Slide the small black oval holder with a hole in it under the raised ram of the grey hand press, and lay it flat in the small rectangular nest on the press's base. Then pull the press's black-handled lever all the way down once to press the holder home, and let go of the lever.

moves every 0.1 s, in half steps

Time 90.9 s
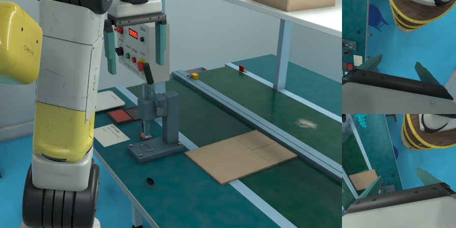C527 R482593492500600500413500450110e470525405 L383582495500600500413500450110e379530408

R499498496500500500460 L499498496
R499508503504496499460
R497522511508488498460
R494540523513478494500
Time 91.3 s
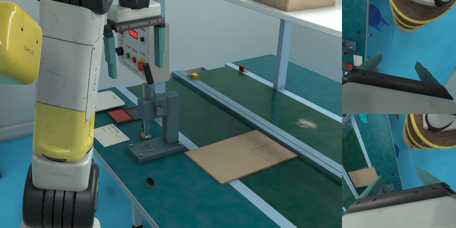C527 R482597495501600503417503445102e471525405 L383582494500600500413500450110e379530408

R492558534518470490500
R489578545523462487475
R490594555525454480500
R491600559525450471500
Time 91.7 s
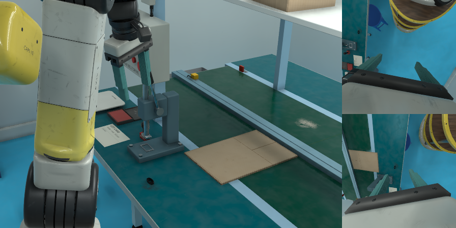C527 R480615506510597521439523424066e471525406 L383582494500600500413500450110e379530408

R492602561523452466500
R493598557520456464500
R493592550514458464500
R496586547510462464500
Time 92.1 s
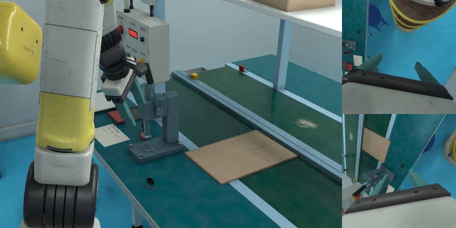C527 R479637518526589537475543413066e469525419 L383582494500600500413500450110e379530408

R495584545506466460500
R497584543504468459500
R500590546501468456500
R501598550495468451500
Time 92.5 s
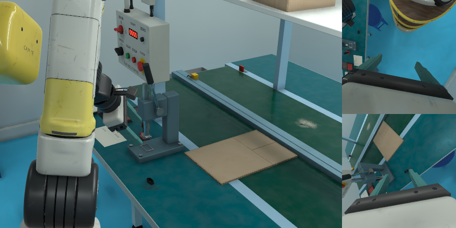C527 R479657529543578545512545411066e465530444 L383582494500600500413500450110e379530408

R501602552492470446500
R507604550487474443500
R511598543484478448500
R513586534482484455500
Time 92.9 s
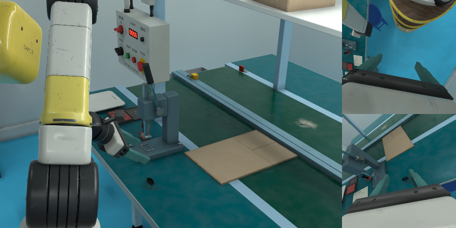C527 R481679539562564546542523412066e453550478 L383582495500600500413500450110e379530408

R516570524484488461500
R516558518484492467500
R514546512487494477500
R513532507491496484500
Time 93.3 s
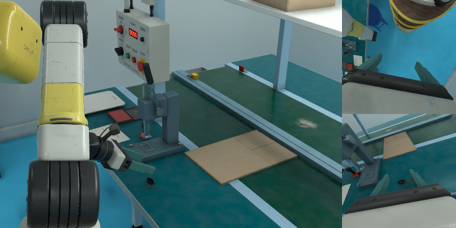C527 R485691543572555543550503413066e444567493 L383582495500600500413500450110e379530408

R509516503495498489500
hold
R499500498
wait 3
R499496496
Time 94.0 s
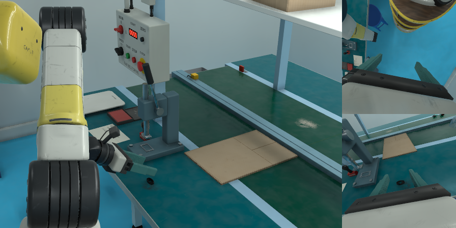C527 R486693544574553543550500413066e442571495 L383582495500600500413500450110e379530408

hold
R499496496
hold
hold
R500510500
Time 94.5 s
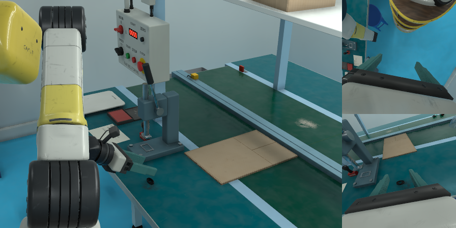C527 R485693543573553543550500413066e442571495 L383582495500600500413500450110e379530408

R503524503500500500486
R507536508
R507542508
R506538506
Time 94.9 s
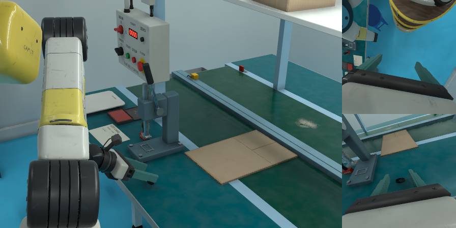C527 R487701545574553542550500413053e442578499 L383582495500600500413500450110e379530408

R505530503e507532517
R504518499
R502508499
R500502500500500500500
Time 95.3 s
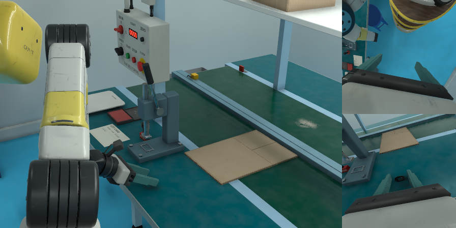C527 R487705546574553542550500413052e443583501 L383582495500600500413500450110e379530408

hold
hold
R501498496500500500460
R501498497500500500460
R499496498500500500460
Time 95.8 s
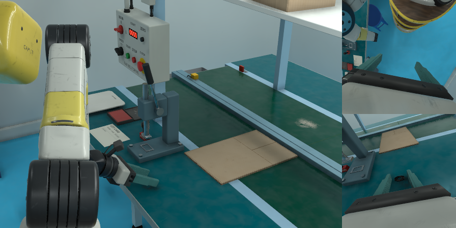C527 R488705546574553542550500413052e443583501 L383582495500600500413500450110e379530408

hold
R499498498500500500460
R499498498500500500490
R499498498500500500490
R499498498500500500490
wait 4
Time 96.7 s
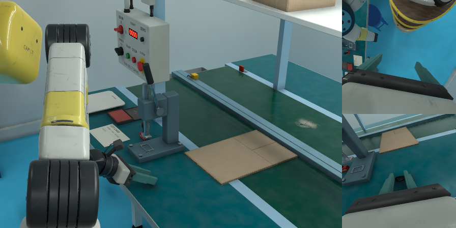C527 R487705546574553542550500413033e443582501 L383582495500600500413500450110e379530408

hold
R499488498
R495474504
R486462517
R477456532
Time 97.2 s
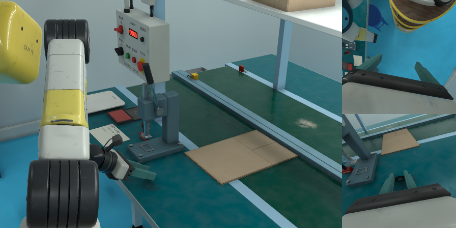C527 R486701548573553542550500413033e442579499 L383582495500600500413500450110e379530408

R466460552
R457468570502500499500
R455478579
R456488581
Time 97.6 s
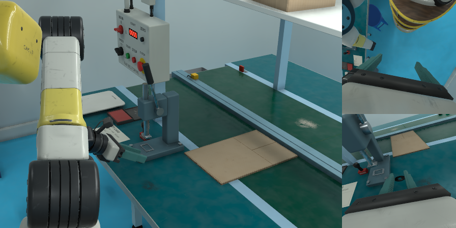C527 R478694563574553542549500413033e439578499 L383582495500600500413500450110e379530408

R463498576
R472502572e498544520
R485508561
R498512547
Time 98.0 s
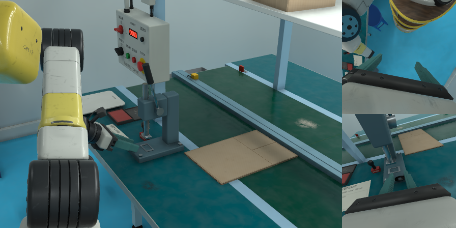C527 R472695579574553542549500413033e438586502 L383582495500600500413500450110e379530408

R508510531
R510506518
R507502508
R503500501
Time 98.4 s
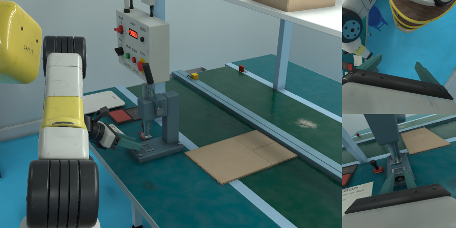C527 R473697584574553542550500413033e439591504 L383582495500600500413500450110e379530408

hold
hold
R512498505500502500500
R524498511
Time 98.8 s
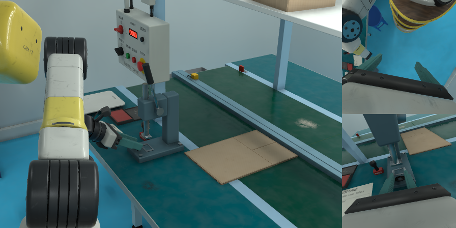C527 R475697585574553542549500413033e440591504 L383582495500600500413500450110e379530408

R534502515
R534502517
R525502513
R517500507
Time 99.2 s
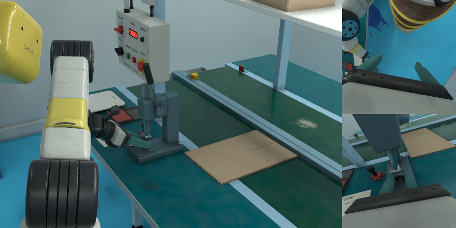C527 R482698589574553541549500413033e443593505 L383582495500600500413500450110e379530408

R511500503
R504502501
R500502500
R499502498
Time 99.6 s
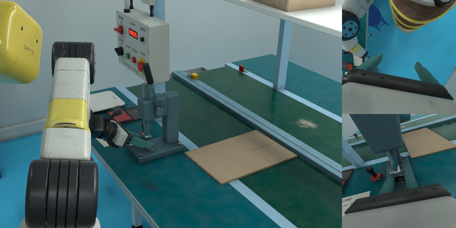C527 R483699589574553541549500413033e444595506 L383582495500600500413500450110e379530408

hold
hold
hold
R499498498500500500513
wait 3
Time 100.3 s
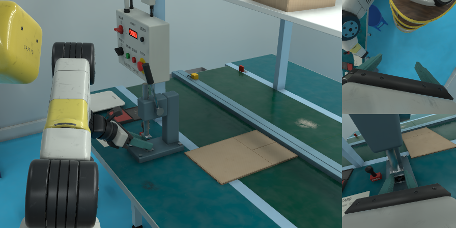C527 R483700589574553541549500413044e444595506 L383582495500600500413500450110e379530408

hold
hold
R494494494
R486488490
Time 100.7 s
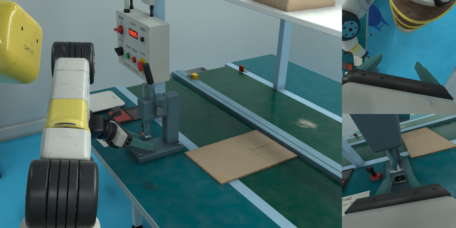C527 R482699589574553541549500413046e443595506 L383582495500600500413500450110e379530408

R476476482
R464462473
R456442466496500508500
R451424457489500520500e525408465
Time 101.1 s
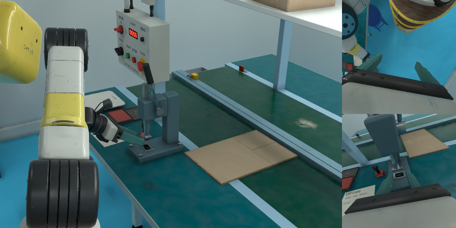C527 R474689583571557541550500413046e441585502 L383582495500600500413500450110e379530408

R458408452484500528500
R470394457480500531500
R483386465481500533500
R500382473481502533500 L499500498
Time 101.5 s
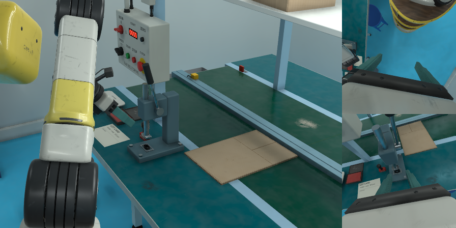C527 R468666575555577532550500413046e453562489 L383582494500600500413500450110e379530408

R516382485481502533500
R530388495481500533500
R540402506482500531500
R547420517483500526500
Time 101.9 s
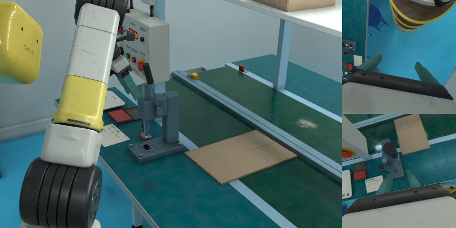C527 R475644575536591521549500413046e467552479 L383582495500600500413500450110e379530408

R548442521486500523500
R546464521491500519500
R541480519493500513500
R531492513495500510500
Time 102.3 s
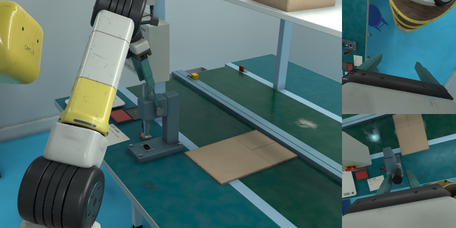C527 R484637580524596514550500413046e475557483 L383582495500600500413500450110e379530408

R519498507
R508498500499500503500
L498498494
hold
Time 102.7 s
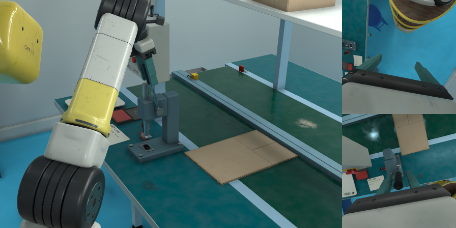C527 R486637580522597513550500413046e477559484 L383582494500600500413500450110e379530408

R499498498
R499498498502500499460
R499498498502500499460
R499498496500500500460
R499498496
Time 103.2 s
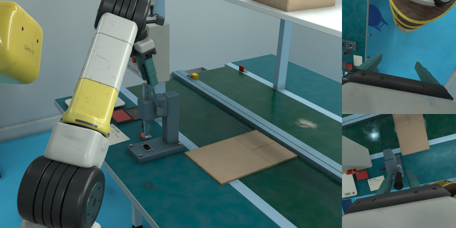C527 R486637581522597513550500413046e477559484 L383582494500600500413500450110e379530408

hold
R499496496500500500467
hold
hold
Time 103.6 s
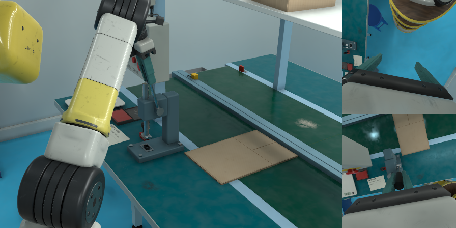C527 R486637581522597513550500413022e477559484 L383582495500600500413500450110e379530408

R496498493503500495500
R491500490507500489500
R483504486511500480500e481476485
R476508482516500472500
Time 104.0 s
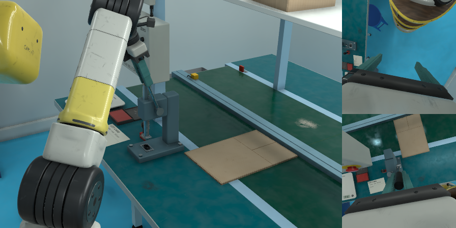C527 R483638579533592519549500413022e474556482 L383582494500600500413500450110e379530408

R468516477520500464500
R463524474522500457500
R462532472524498455500
R463538474524500455500
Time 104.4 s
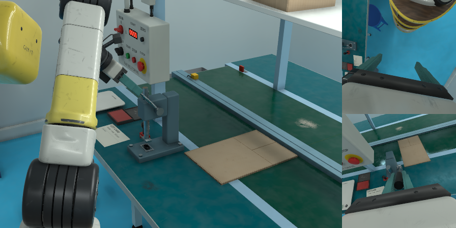C527 R475644575562570535549500413022e459550478 L383582495500600500413500450110e379530408

R467544475526500454500
R472546477525502452500
R477546480524502455500e422570553
R483544484523500459500
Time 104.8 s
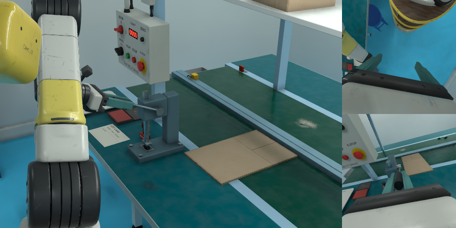C527 R469654571581536547550500413022e441560487 L383582495500600500413500450110e379530408

R488542487520500464500
R491538490518500469500
R493532492515500474500
R496526493512500479500
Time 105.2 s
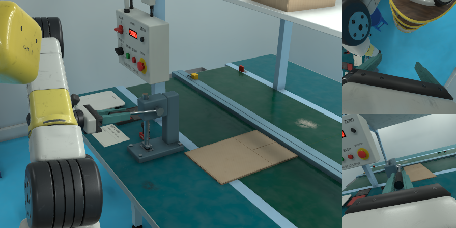C527 R468661570586509549550500413022e428577495 L383582494500600500413500450110e379530407

R498522494510500484500
R498518494507500487500
R498514494503500491500
R498510494503500495500
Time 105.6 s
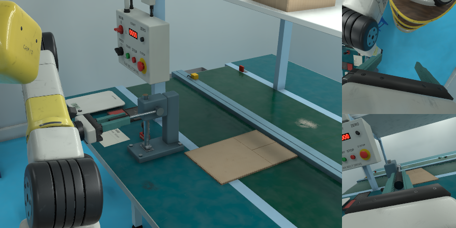C527 R468664570587498550550501413022e423587498 L383582494500600500413500450110e379530408

R498506494501500497500
hold
hold
R498502494498500501523
R498498494495500506538
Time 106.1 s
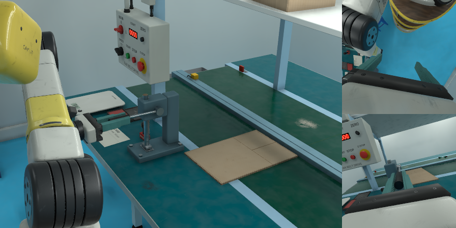C527 R468664570587499550550501413022e423587498 L383582495500600500413500450110e379530408

hold
hold
hold
hold
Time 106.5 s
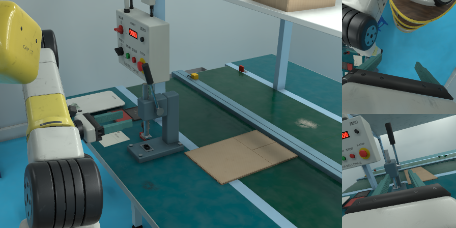C527 R467665570587501550550500413060e423586498 L383582494500600500413500450110e379530408

hold
R499498498
R497508497
R491522492
R481540487
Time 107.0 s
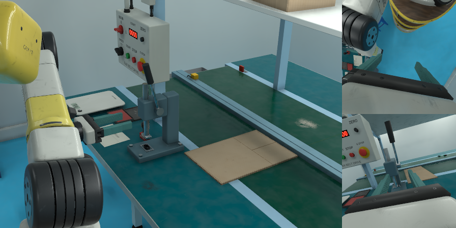C527 R466667570587501550550500413060e423588498 L383582494500600500413500450110e379530408

R474550483
R468550478e482548510
R466546477
R471536480
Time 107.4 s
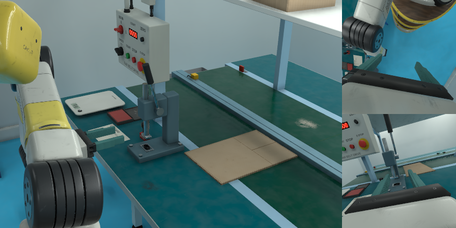C527 R460678566587501550550500413060e418597500 L383582494500600500413500450110e379530408

R476526484
R486514490
hold
hold
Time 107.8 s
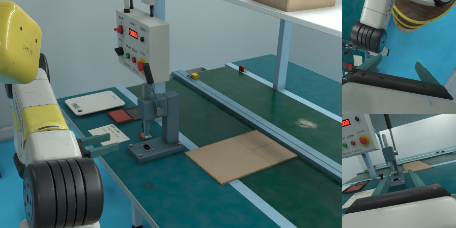C527 R457682564587501550550500413060e416600500 L383582494500600500413500450110e379530408

hold
hold
hold
hold
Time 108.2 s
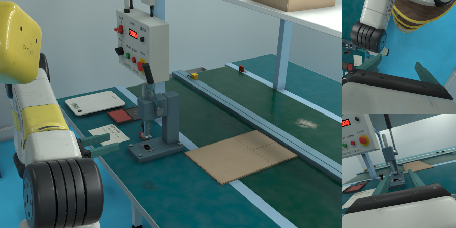C527 R457682564587501550550500413060e416600500 L383582494500600500413500450110e379530408

hold
hold
hold
hold
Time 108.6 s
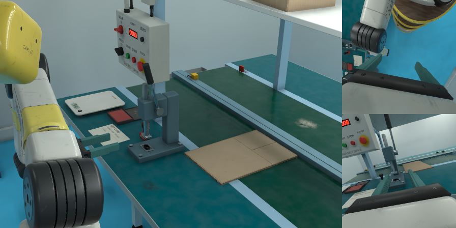C527 R457682564587501550550500413060e416600500 L383582494500600500413500450110e379530408

done
